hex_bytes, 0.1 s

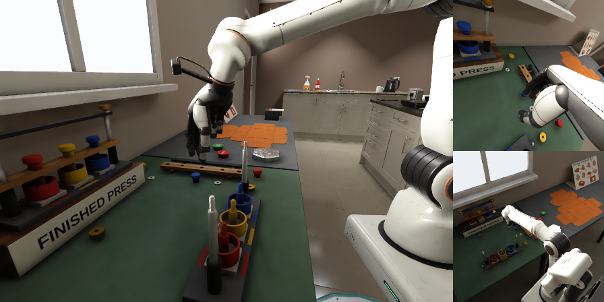R -77 207 588, -7 99 -13, -39 9 92, 46, tips 22 32 177, 33 100 178, 9 100 178, -14 57 93, -30 55 85. Base. Camera 337, 0 33 95, 100 0 0

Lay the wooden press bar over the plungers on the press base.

7ED93A8697C47E0958AE28008008008007F27FF8007F37F8800800800800800800800800800
